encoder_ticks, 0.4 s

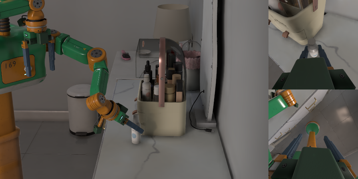R joints 136 7 -92 84 -45 98 -101, 279 6 322, 0 0 -100, 0 -100 0, 80. L joints 79 23 -112 69 -125 97 -42, 435 301 57, 9 74 -67, 99 -12 0, 34. Torso joints 873. Camera 1557 -721 803, -69 62 -36, 67 74 -1
3598,2127,996,3004,1541,3158,900,80,2951,2310,778,2830,624,3152,1565,34,873

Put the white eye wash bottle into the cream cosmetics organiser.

3599,2127,996,3005,1541,3158,901,80,3062,2408,786,3077,659,3262,1608,30,872
